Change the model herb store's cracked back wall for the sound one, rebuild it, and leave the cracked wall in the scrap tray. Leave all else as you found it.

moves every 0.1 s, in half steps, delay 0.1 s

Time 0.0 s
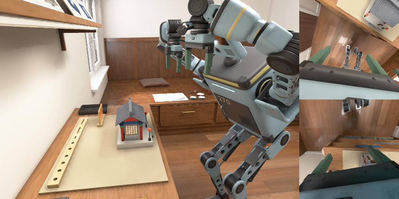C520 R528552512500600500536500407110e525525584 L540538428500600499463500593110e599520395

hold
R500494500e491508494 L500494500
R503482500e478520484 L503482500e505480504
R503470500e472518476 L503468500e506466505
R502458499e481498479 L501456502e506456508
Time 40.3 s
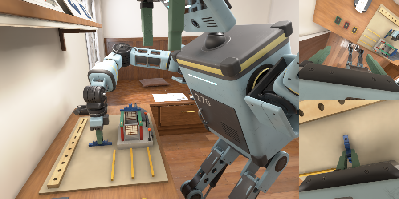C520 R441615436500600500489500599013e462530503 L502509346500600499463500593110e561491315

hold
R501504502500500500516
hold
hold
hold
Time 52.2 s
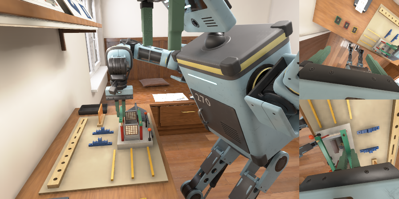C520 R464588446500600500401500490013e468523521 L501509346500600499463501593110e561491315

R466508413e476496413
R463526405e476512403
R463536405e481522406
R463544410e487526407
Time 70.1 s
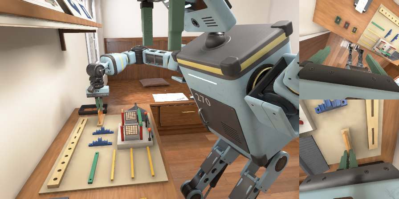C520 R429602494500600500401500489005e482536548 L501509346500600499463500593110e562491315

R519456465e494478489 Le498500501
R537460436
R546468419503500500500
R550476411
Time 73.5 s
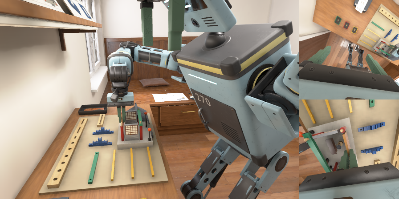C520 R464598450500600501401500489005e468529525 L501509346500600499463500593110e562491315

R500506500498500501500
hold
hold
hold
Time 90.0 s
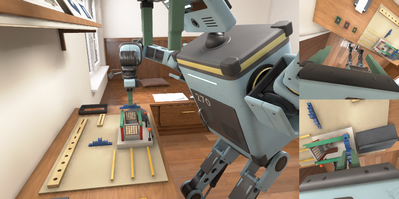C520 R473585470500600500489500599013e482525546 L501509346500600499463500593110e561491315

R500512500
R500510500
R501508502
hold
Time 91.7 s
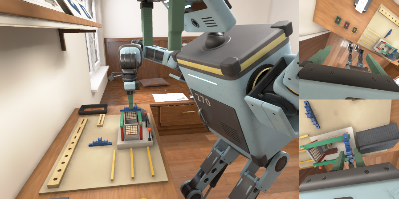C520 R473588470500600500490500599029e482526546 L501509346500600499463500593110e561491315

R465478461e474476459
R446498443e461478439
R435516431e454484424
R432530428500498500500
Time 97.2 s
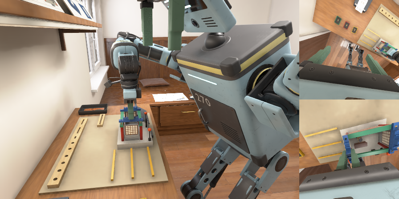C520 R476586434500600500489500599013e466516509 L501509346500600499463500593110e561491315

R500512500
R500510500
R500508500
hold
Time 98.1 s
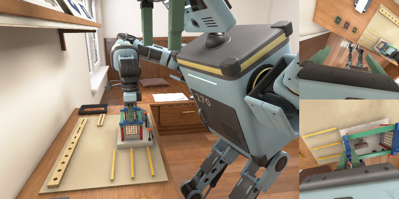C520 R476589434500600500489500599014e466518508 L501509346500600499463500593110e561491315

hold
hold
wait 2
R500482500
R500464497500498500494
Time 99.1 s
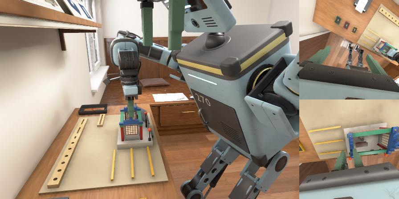C520 R476581431500600500477500597023e466515507 L501509346500600499463500593110e561491315

R502510456500464500500e493502455
R504514459500464500500
R504516462500464500500
R500518464500464500500
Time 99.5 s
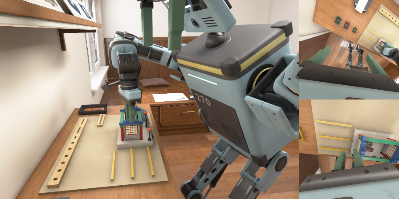C520 R477584422500600501451499587023e465516497 L501509346500600499463500593110e561491315

R500520467500464500500
R501520469500464500500
R503522468497462500500
R502522470497462500500
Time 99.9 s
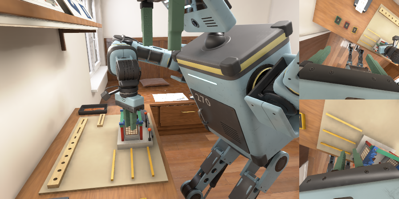C520 R477588414500600501429500570023e464519489 L501509346500600499463501593110e561491315

R502524473500464500500
R501526472500464500500
R501528472500464500500
R501528474500464500500e501514472
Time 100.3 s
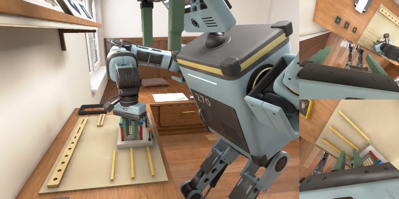C520 R478593408500600500412500547023e463524483 L501509346500600499463500593110e561491315

R502530476500464500500
R502530476498464501500
R503534478498464501500
R500538480500466500500
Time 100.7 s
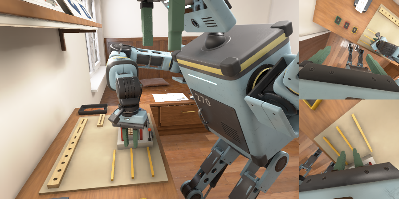C520 R478599403500600500403500524023e463528476 L501509346500600499463500593110e561491315

R502542483500464500500
R500542487500466500500
R501538492500474500500
R499530496498482501500
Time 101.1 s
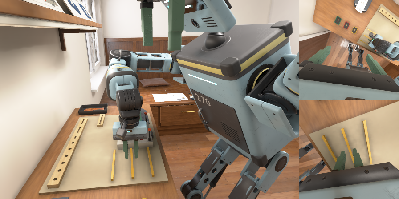C520 R478609399500600501400500495023e463534472 L501509346500600499463500593110e561491315

R500522500
R500514500500498500500
R500508500
hold
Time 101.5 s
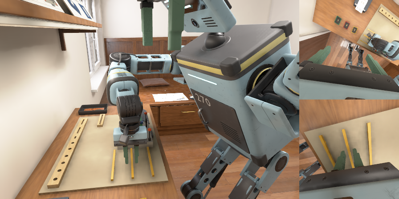C520 R478614399500600500401500489023e463538471 L501509346500600499463500593110e561491315

hold
hold
R501510502
R501518502499500498493
R500520500
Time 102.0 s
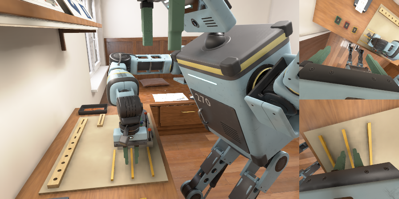C520 R478615399500600500401500489023e463538471 L501509346500600499463500593110e561491315

R499516498
R500510497
hold
hold
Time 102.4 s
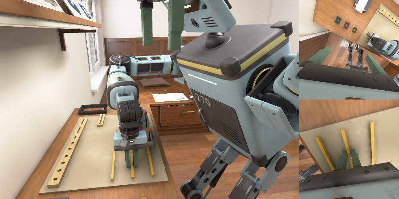C520 R478618399500600500401500489016e463541470 L501509346500600499463500593110e561491315

R501500502500500500484
hold
hold
hold
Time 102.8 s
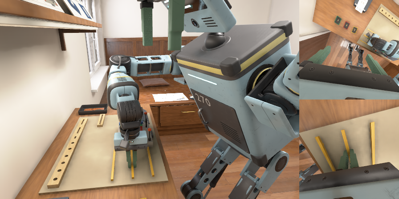C520 R478618399500600500401500489007e463541471 L501509346500600499463500593110e561491315

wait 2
R498474501
R498444501e501462504
R498416501
R501402504501498502500
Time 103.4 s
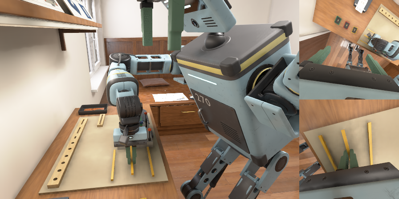C520 R478612399500600500401500489007e463537471 L501509346500600499463500593110e561491315

R501394512
R500396520
R500406540
R502418562
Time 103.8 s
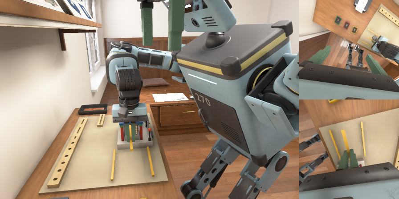C520 R478590401500600500401500488007e464525476 L501509346500600499463500593110e562491315

R503446583e502466584
R504474600e503482599
R504496608e505498605
R504508608e510506608
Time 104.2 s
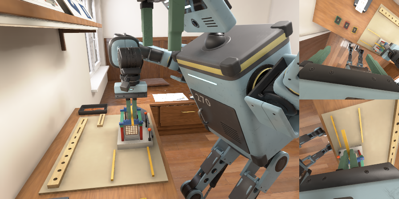C520 R479577419499600499401499488007e464517494 L501509346500600499463500593110e561491315

R505518605502498499500
R505524599
R503528576
R502528549
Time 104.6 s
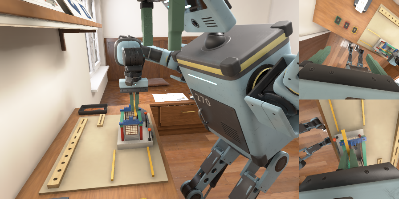C520 R480580442500600500401500487007e467521517 L501509346500600499463500593110e561491315

R501522522
R500516507
R498510501
R500506500
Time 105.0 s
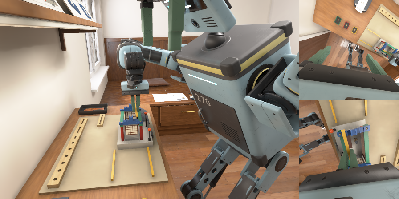C520 R480585449500600500401500487007e469525524 L501509346500600499463500593110e561491315

hold
R500502500
hold
hold
hold
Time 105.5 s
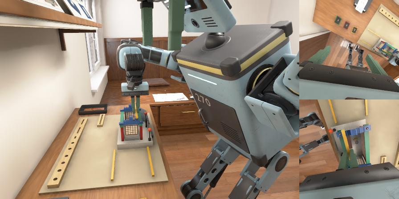C520 R480586449500600500401500487007e469525524 L501509346500600499463500593110e561491315

R500506497500502500500
R500512497500504500500
R500516500
R500514500
R500508500
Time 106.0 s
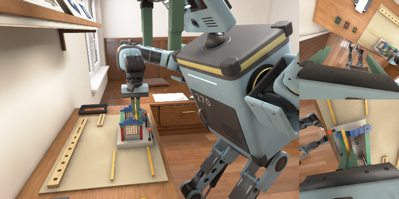C520 R480588448500600500401500489007e468526524 L501509346500600499463500593110e561491315

hold
hold
R500498500
R500492500
R500488500
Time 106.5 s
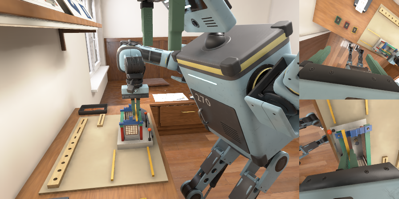C520 R480589448500600501401500489007e468526523 L501509346500600499463500593110e561491315

R502488499500498500500
R500492500
R500496500e502492499
R500498500e502492499
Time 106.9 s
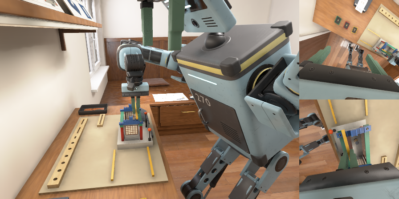C520 R480587448500600500401500488007e468526524 L501509346500600499463500593110e561491315

R500498500
hold
hold
R500506500
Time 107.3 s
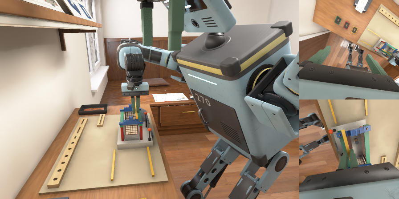C520 R480586448500600500401500488007e469524524 L501509346500600499463500593110e561491315

R500512500500502500500
R500516500
R500516500
R500512500
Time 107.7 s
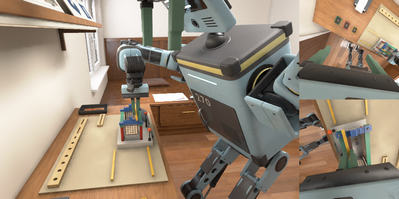C520 R480588448500600500401500489007e468526524 L501509346500600499463500593110e561491315

R500510500
R501508502
R501504502
hold
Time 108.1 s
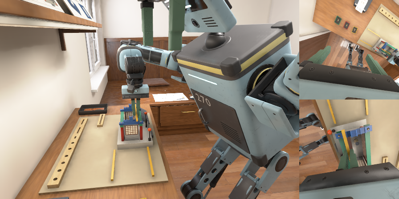C520 R480589448500600500401500489007e468526523 L502509346500600499463500593110e561491315

hold
hold
R500498500
R500492500
R498488501
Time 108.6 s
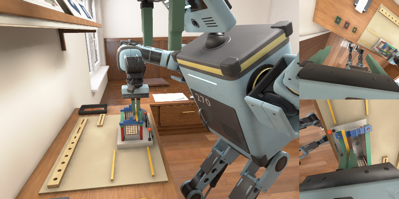C520 R480589448500600500401500489007e468526523 L502509346500600499463500593110e561491315

R500488500500498500500
R500492500
R500496500
R500498500
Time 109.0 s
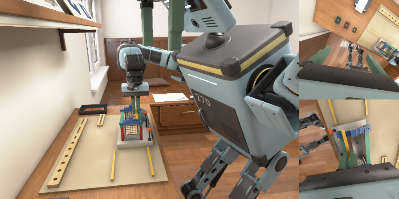C520 R480587448500600500401500488007e468525524 L501509346500600499463500593110e561491315

hold
hold
R500506500
R500512500500502500500
R500514500
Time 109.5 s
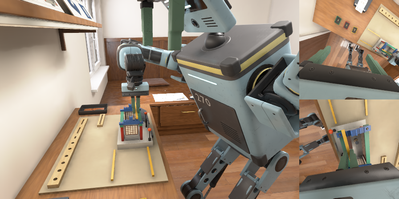C520 R480587448500600500401500488007e468525524 L501509346500600499463500593110e561491315

R500514500500502500500
R500512500
R500510500
R501506502
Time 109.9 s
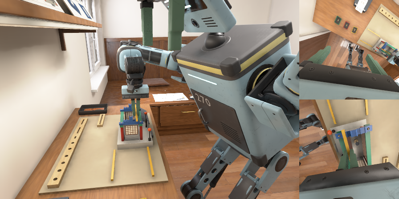C520 R480589448500600499401500489007e468527524 L501509346500600499463500593110e561491315

R501502502
R500500503
hold
hold
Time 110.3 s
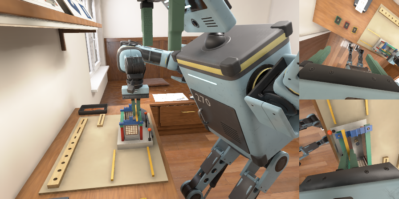C520 R480589448500600500401500489007e468527524 L501509346500600499463500593110e561491315

hold
R500502500500500500516
hold
hold
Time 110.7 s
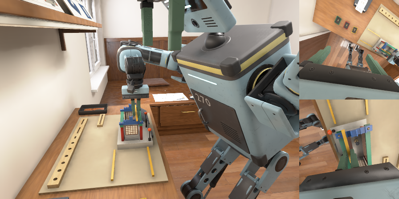C520 R480590448500600500401500489017e468527524 L501509346500600499463500593110e561491315

hold
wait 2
R499478498e503484498
R497458492e504474495
R488454469e496472468
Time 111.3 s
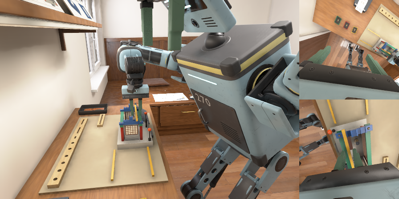C520 R480588448500600500401500489023e468525524 L501509346500600499463500593110e561491315

R478462441e486474443
R470486422
R466510413
R466528410
